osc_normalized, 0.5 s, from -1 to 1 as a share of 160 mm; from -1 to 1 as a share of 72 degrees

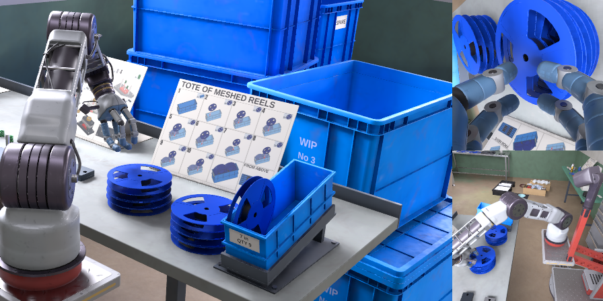R 813 280 153, -15 -69 -71, 15 70 -70, 18, tips 18 -17 147, 18 17 146, -18 17 147, -18 -17 147. Base. Camera -471 -952 802, 77 53 -35, 59 -80 8

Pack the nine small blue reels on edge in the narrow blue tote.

[0.016, 0.091, -0.293, 0.000, 0.000, 0.000, 0.72, 0.000, 0.000, 0.000, 0.000, 0.000, 0.000, 0.000, 0.000, 0.000, 0.000, 0.000, 0.000, 0.000, 0.000, 0.000]
